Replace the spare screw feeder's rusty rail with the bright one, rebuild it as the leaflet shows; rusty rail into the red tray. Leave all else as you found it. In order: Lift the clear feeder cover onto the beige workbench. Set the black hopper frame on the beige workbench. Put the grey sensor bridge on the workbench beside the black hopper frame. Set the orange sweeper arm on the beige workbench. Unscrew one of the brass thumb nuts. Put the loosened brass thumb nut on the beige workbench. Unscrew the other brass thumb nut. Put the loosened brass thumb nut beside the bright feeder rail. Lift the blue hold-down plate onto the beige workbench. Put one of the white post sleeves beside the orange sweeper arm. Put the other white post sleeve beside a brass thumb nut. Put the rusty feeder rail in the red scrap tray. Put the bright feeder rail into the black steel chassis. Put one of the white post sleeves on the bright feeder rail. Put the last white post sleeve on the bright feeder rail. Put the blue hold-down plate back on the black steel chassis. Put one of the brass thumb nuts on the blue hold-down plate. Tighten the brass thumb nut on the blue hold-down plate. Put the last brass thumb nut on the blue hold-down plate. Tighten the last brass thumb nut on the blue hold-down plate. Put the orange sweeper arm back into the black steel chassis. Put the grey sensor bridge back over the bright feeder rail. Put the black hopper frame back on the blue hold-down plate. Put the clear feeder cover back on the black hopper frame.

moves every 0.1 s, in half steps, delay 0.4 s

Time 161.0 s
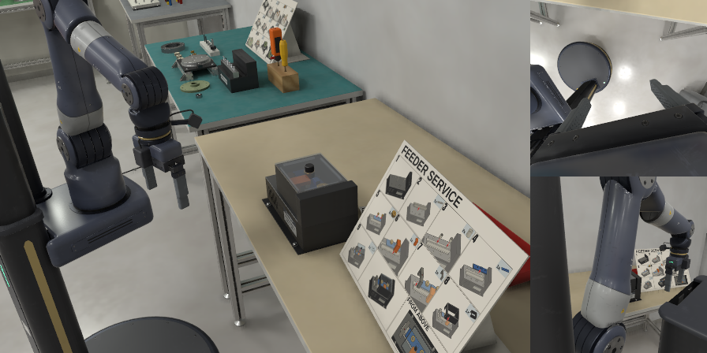C529 R437643496500600500567500426110e386553555

hold
R500494502
R500480502e500482500
R500464500e500464500
R500454500e500456500
R500450502e498456502
R500454502e498458502
R500462500e500460498
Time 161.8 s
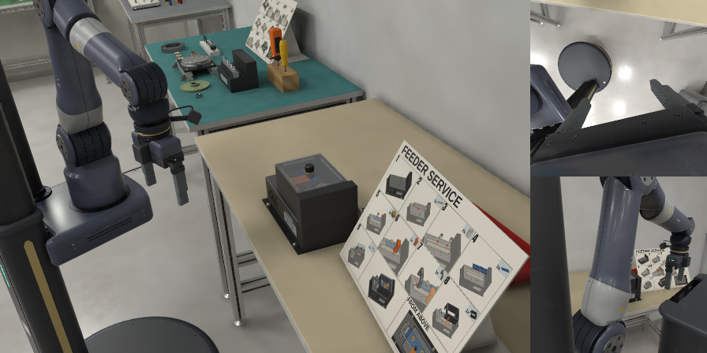C529 R437639496500600500567500426110e386551555

R500476500e504464496
hold
hold
hold
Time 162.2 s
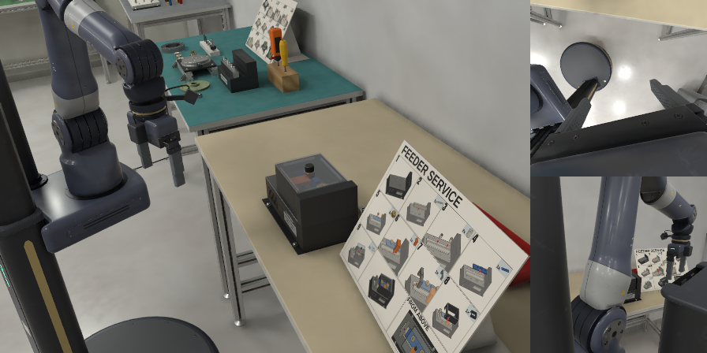C529 R437629496500600500567500426110e386542556

hold
hold
B500499500
B501494500
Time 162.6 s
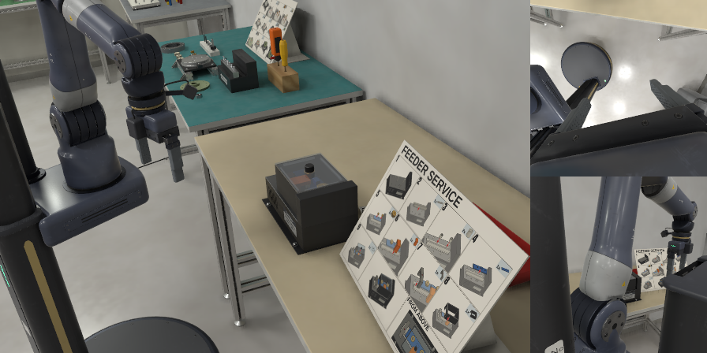C529 R437627496500600500567500426110e386537555

B501486500
B502478500
B503470500
B503462500
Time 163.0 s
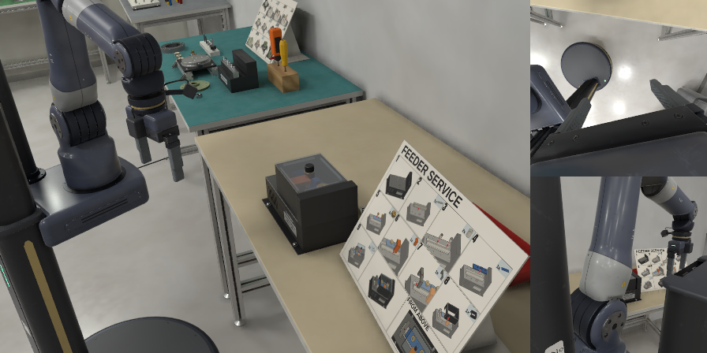C529 R437627496500600500567500426110e386537555

B504455500
B505449499
B505445499
B505441500
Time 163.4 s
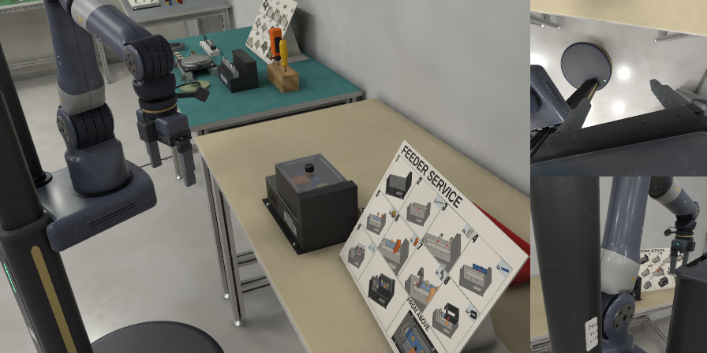C529 R445627489500600500567500426110e393537549

B506435500
B506432500
B506432500
B506431499
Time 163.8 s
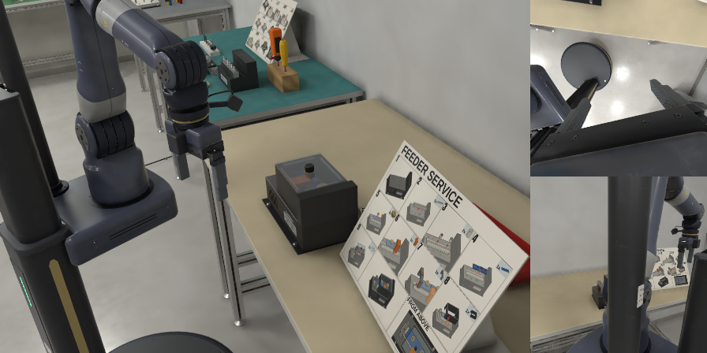C529 R462627473500600500567500425110e409537534

B507430499
B507431500
B506434500
B505438499
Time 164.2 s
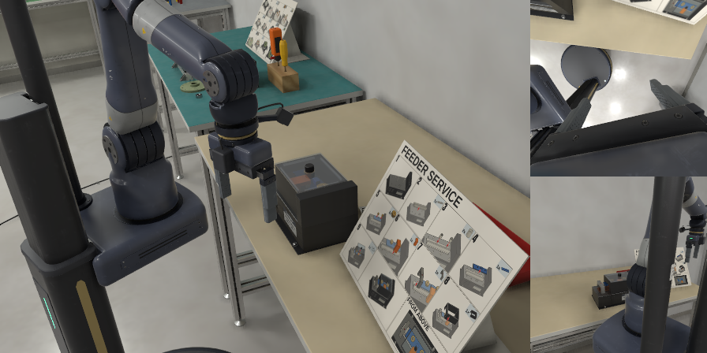C529 R483627452500600500567500425110e430537514

B505442499
B505446500
B505452500
B504458500
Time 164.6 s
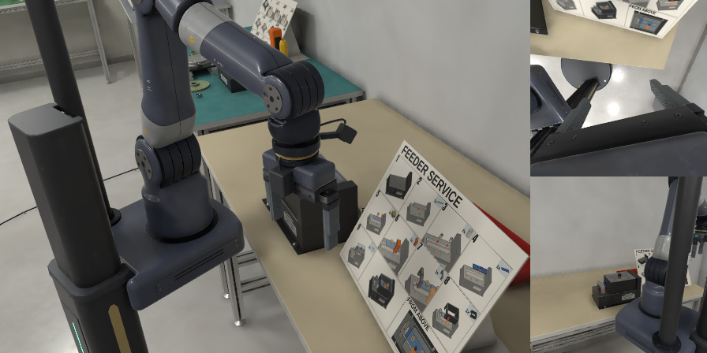C529 R506627431500600500566500425110e453537493

B503464500
B502472500
B502480500
B501488500
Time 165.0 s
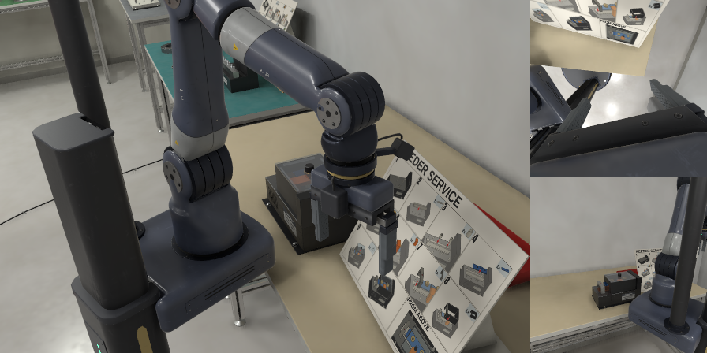C529 R522627415500600500566500425110e470537476

hold
hold
hold
hold
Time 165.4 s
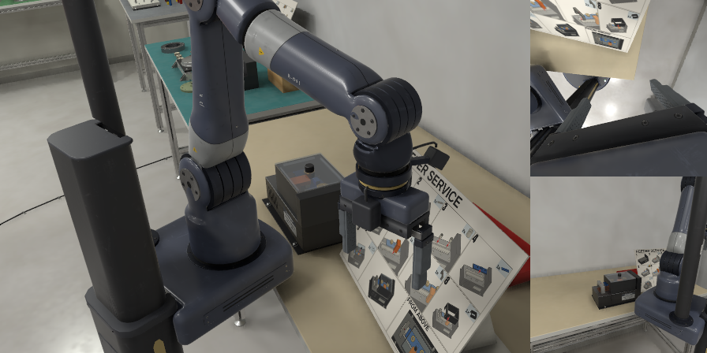C529 R530627407500600500566500425110e479537467

R507500524500496500460
R513500552500492500460
R520498582500486500460
R522498604500482500500
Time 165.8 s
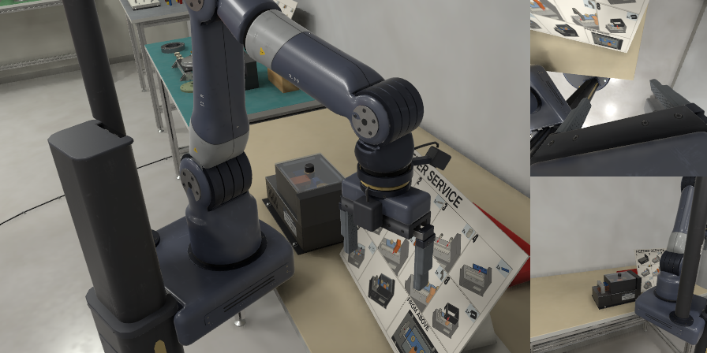C529 R530627407500600500566500425110e480537467

R519498618500480500500
R513498622500478500500
R507500624502476500460
R501500626502474500460
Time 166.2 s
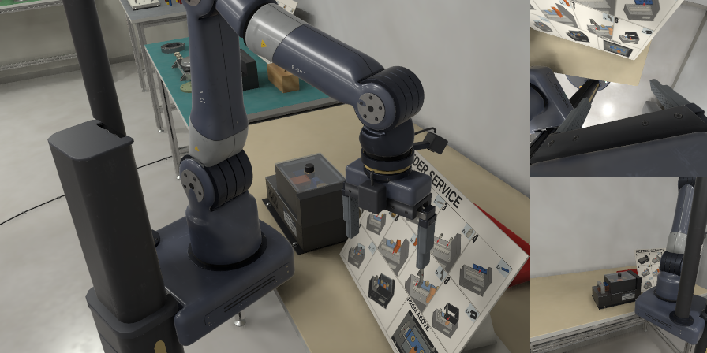C529 R533627421500600500572500431110e478536472

R495498624502472500460
R489498626502472500467
R485500624502470500500
R481504624502468500500
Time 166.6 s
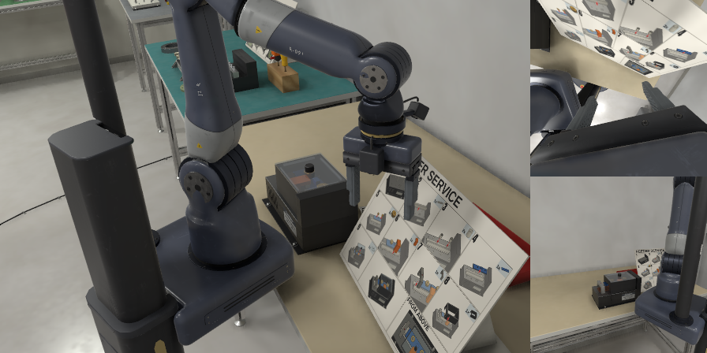C529 R535627447499600499583500444080e469534482

R477508623502466500500
R475514621504466500500
R473522621504464500500
R473530615502464500500
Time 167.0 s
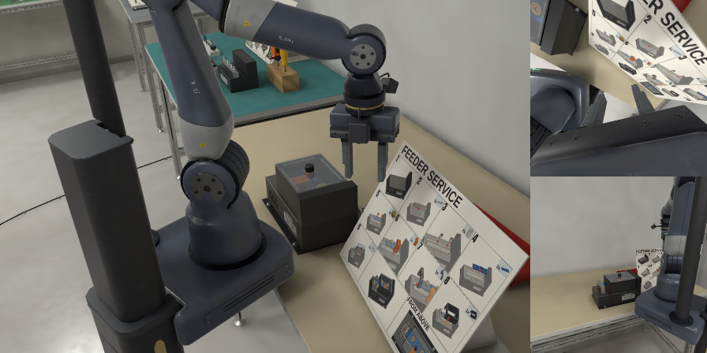C529 R533627474500600499593500464044e458534486

R471536615502466500500
R471542613502468502500
R468548609502468502500
R468552605502470502500
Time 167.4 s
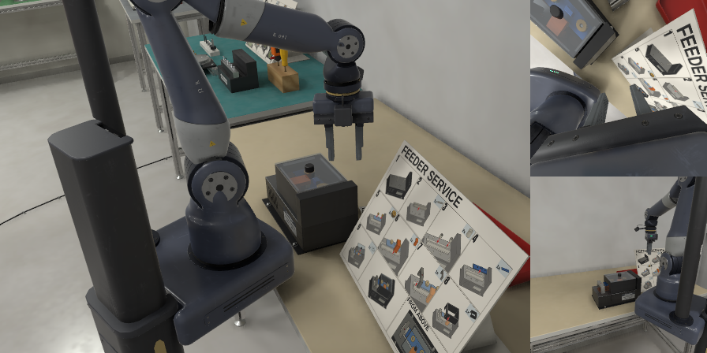C529 R526631500500600499600500490042e454535482

R468550597502474500500
R472544583504478500500
R475534565504482500500
R483524544502490500500
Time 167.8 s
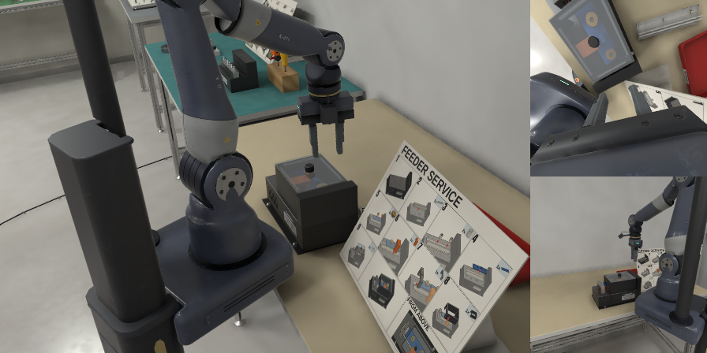C529 R519641524500600499599500515042e463534483

R493512522502496500500
R498504506502498502500
hold
hold
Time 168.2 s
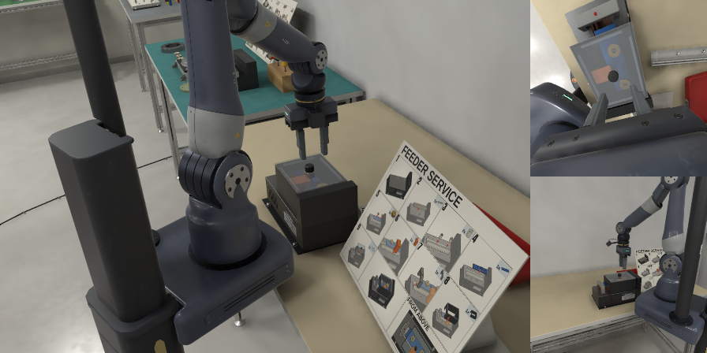C529 R513650540501600499596500530042e472535492

R496512504
R492524508500498500500
R492532508
R496532504
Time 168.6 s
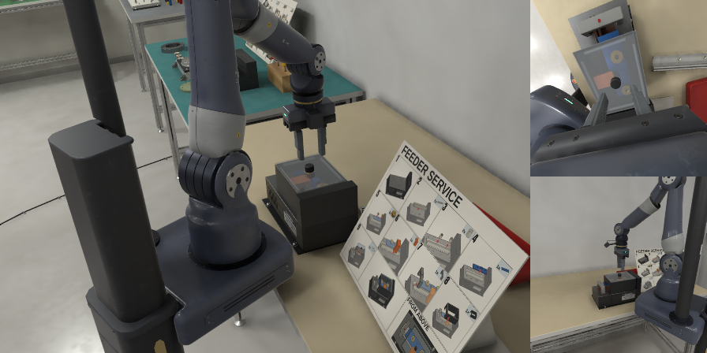C529 R513651542500600500595500531042e474535495

R498528502
R500524500
R500516498
R500508498500500500460
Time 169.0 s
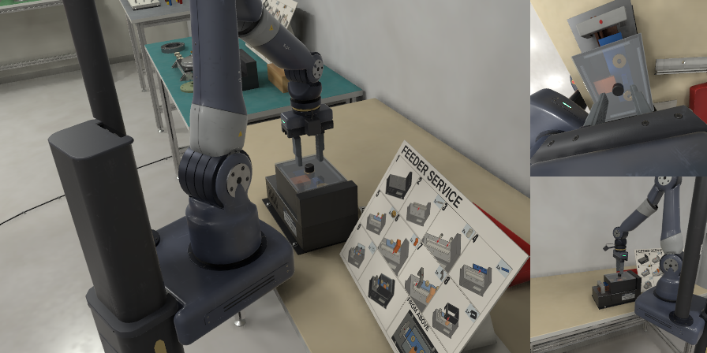C529 R511656544500600500595500532042e476536498

R500502498500500500460
R500500500500500500462
hold
hold
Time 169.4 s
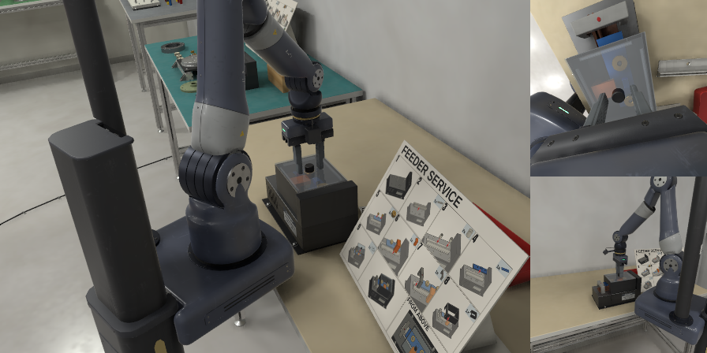C529 R511661544500600500595500532042e479537502

hold
hold
hold
R500480498
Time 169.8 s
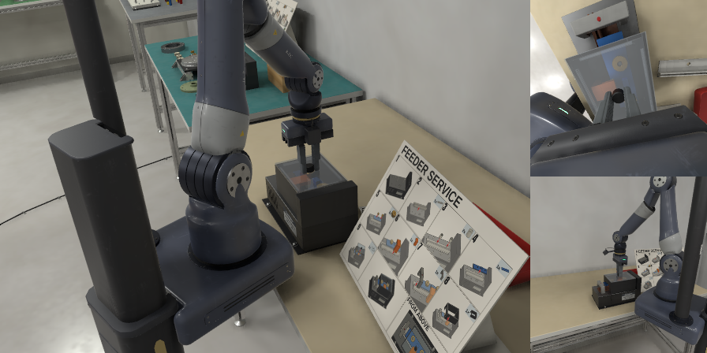C529 R511661544500600500595500532021e479537502

R502462502
R514464520
R529476543
R546486571
R556490591
R564494603
R566496605
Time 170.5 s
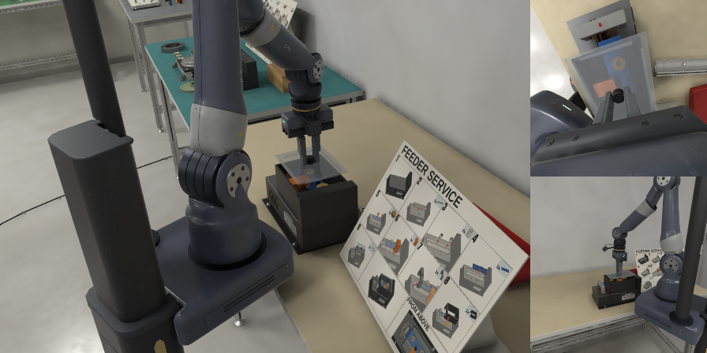C529 R512655546500600500595500532021e477536500

R564500601
R564502605
R564512603
R562522599
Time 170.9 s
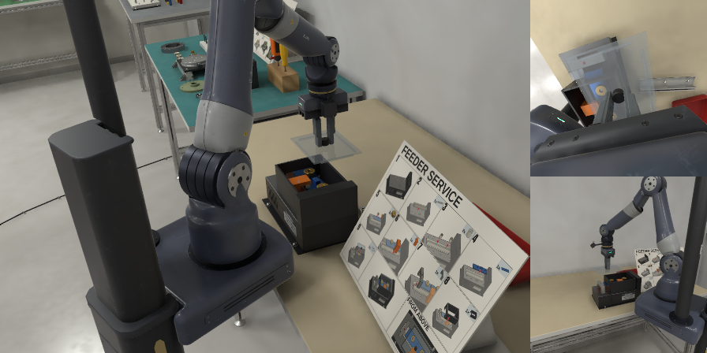C529 R524653565499600499595501532021e486541513

R560542593
R554560583
R546580571
R535594555
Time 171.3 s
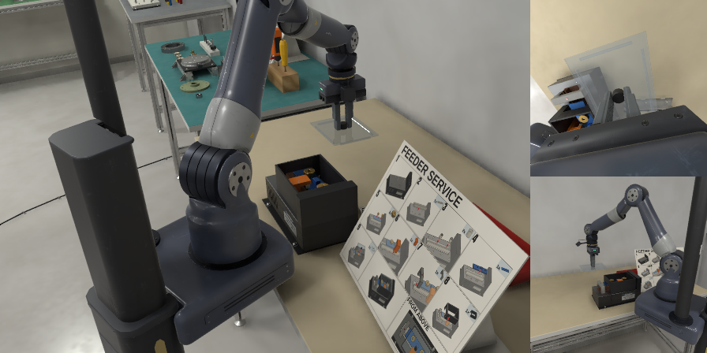C529 R538654588499600499595501532021e497553529

R523604537
R515600522
R506580508
R502558500
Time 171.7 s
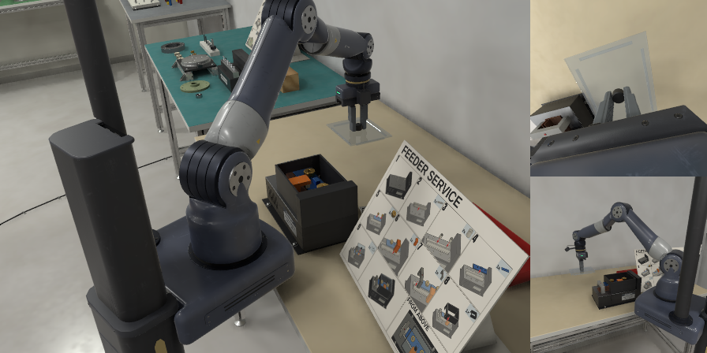C529 R550667607499600499595501532021e508572545

R500540498
R500528498
R500514498
hold
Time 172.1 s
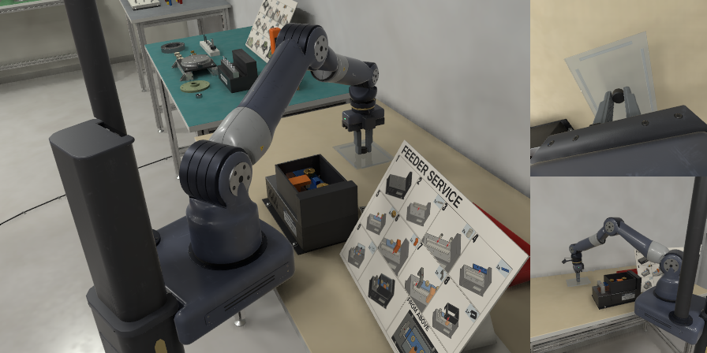C529 R554688614499600499595501532021e513589553

hold
R500504498502500500510
R500500498502500500509
hold
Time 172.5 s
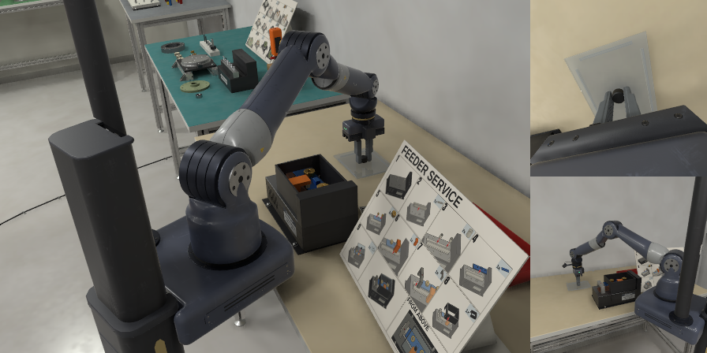C529 R554694614500600500595501532021e514592554

R500494496
R500472496
R500444496
R496414490
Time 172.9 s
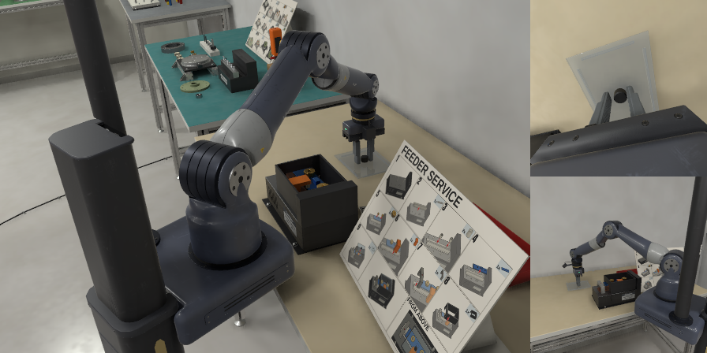C529 R554694614500600500595500532030e514592554

R492394480
R481388458
R472398435498500500492
R462420413
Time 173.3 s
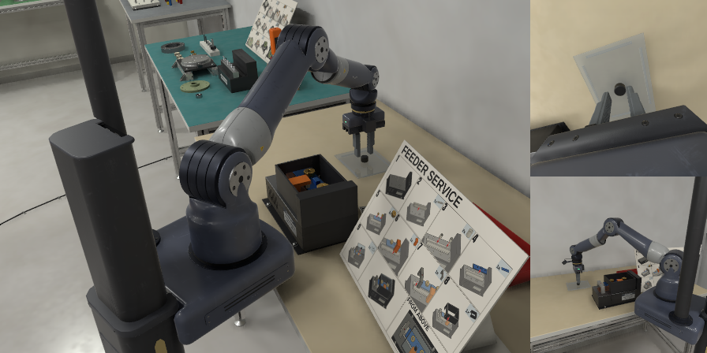C529 R554686614500600500595500532030e513588553

R456442397
R451466389
R449484383
R449494383
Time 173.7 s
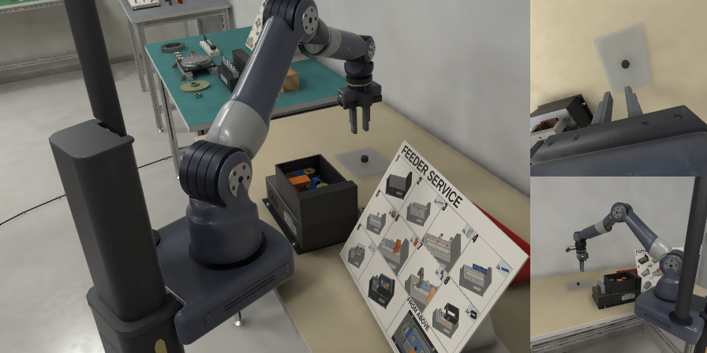C529 R549664603500600500595500532022e507570543

R447500381
R447504383
R451506391
R462512413
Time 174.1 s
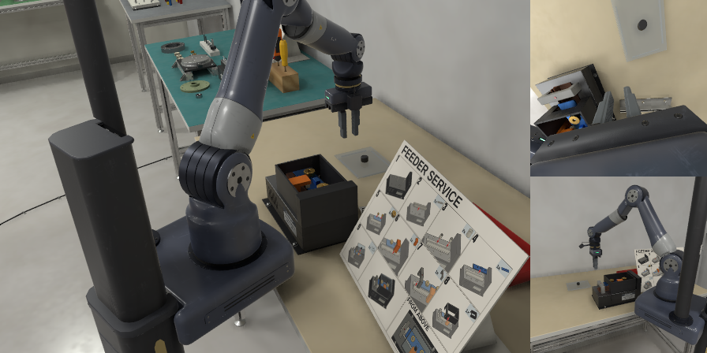C529 R539657579500600500595500532022e498551526

R475520441
R487534470
R496544490
R500540498
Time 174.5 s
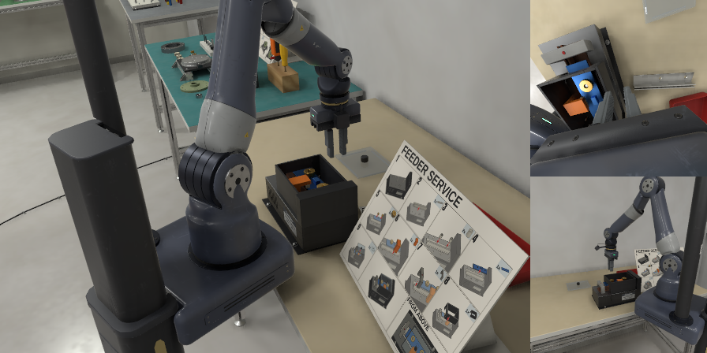C529 R528659554500600500595500532022e489541511

R500526500
R500516498
R500508498500500500478
hold
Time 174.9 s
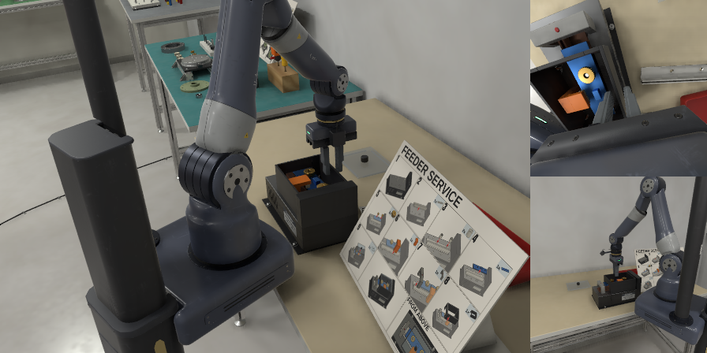C529 R525667549500600500595500532022e490541510

hold
hold
hold
hold
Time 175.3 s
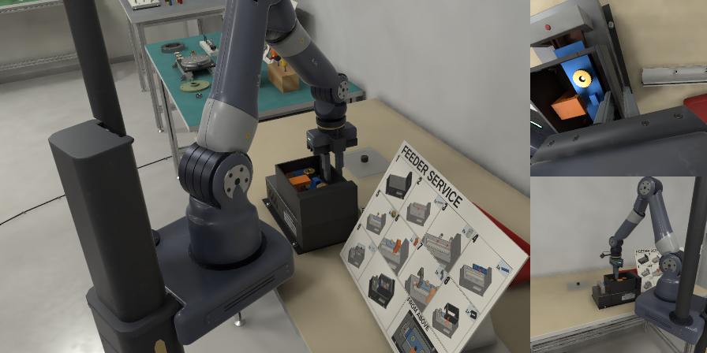C529 R525670549500600500595500532015e492543513

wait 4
R500498498
hold
hold
R500478498
R500456498
R500446498
R500444498
R500444500500500500500
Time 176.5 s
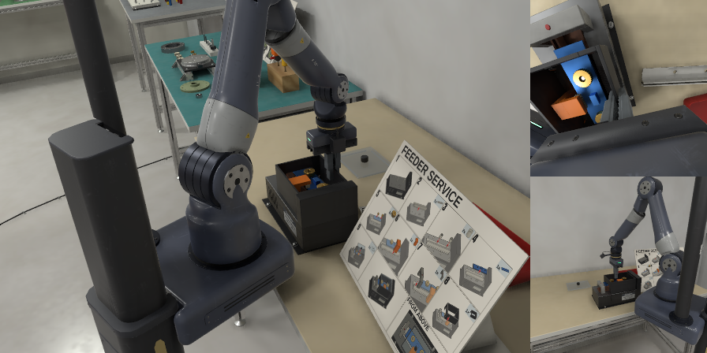C529 R525670549500600500595500532005e492543513

R500446498
R500444498
R498448502
R492458514
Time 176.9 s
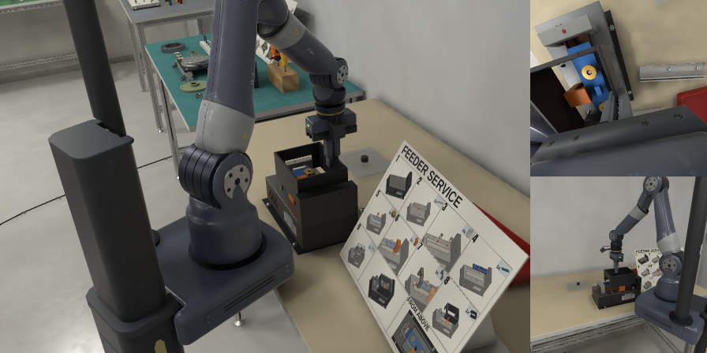C529 R525659549500600500595500532005e486539507

R485470532500504500500
R471480563500514502500
R460488591500526502500
R452494607500542502500
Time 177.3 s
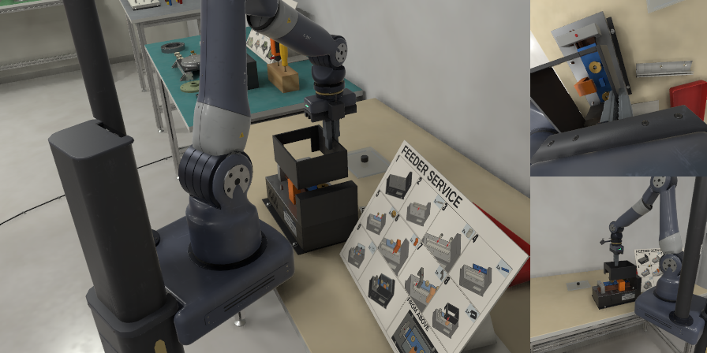C529 R525648549500600500595500532005e480537501

R449496613502556500500
R450498609502564500500
R449502613502574502500
R450514609500578502500
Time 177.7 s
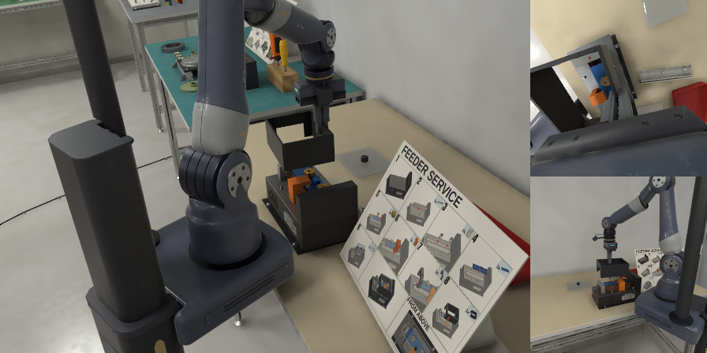C529 R520643562500600500598500521005e479537505

R452528607500580502500
R456550599502580502500
R462570587504576502500
R470588569502566502500
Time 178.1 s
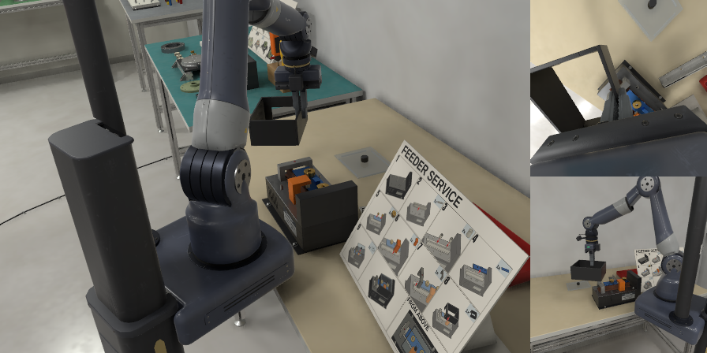C529 R508643587501600500596499472005e480542520

R477602549502556502500
R487610530502544500500
R492604516502530500500
R496584506502514500500
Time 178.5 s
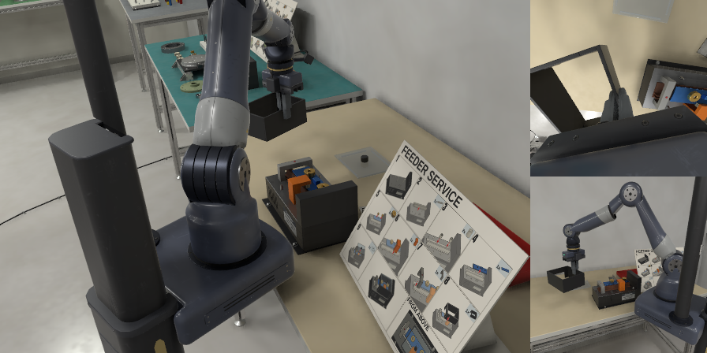C529 R498654609501600499563499422005e480553538

R500560500504504500500
R502540498
R502526498
R502514496
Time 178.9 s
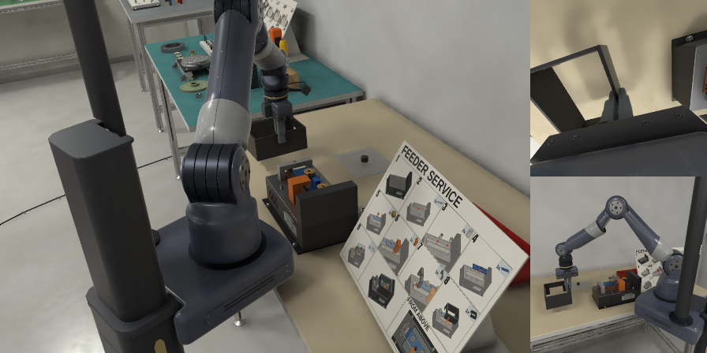C529 R495677617500600499534499406005e481567553

hold
hold
R500506496500500498510
R500500496500500498509
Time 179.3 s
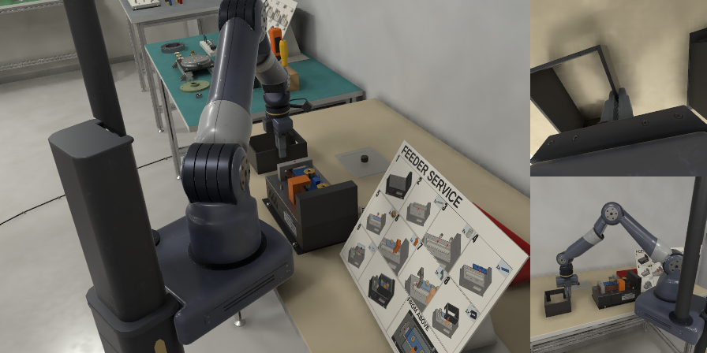C529 R495686618499600500532500405005e482571556

R502496496
R502490496
R502476496
R500458498500500500540
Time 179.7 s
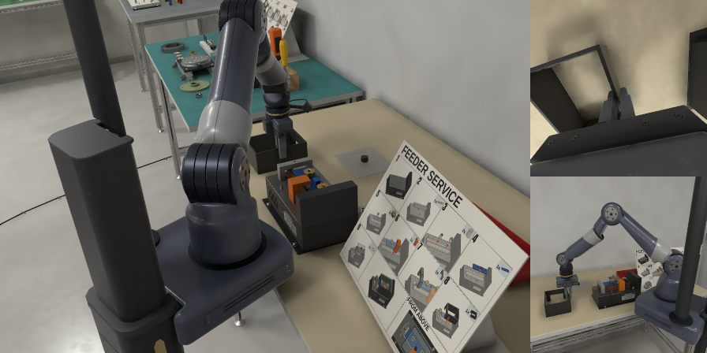C529 R494687618500600500532500405014e482572556

R500446498500496500540
R500442496500486500540
R502444486500470500540
R503446474500458500540
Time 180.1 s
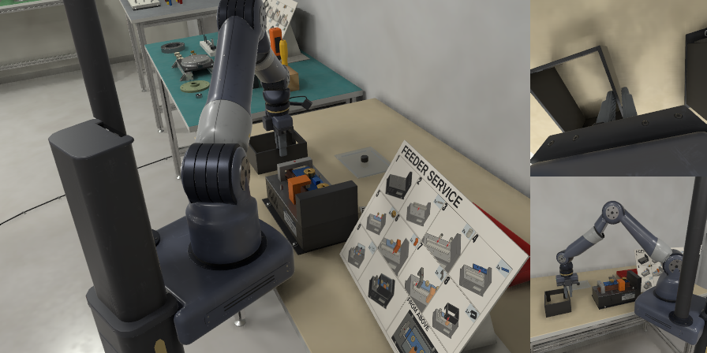C529 R495683617500600500532500405015e481570555

R507456462500452500540
R509466452500450500540
R511474446500448500540
R509484444498452500534
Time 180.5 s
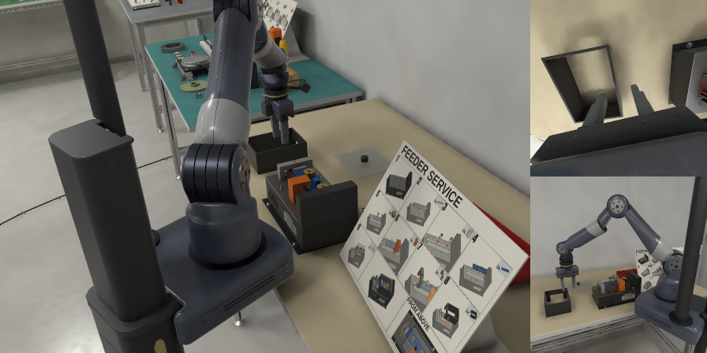C529 R495671616500600500547500412051e480564550

R509490442498452500500
R511494440500450500500
R513496440500450500500
R511498440500450500500
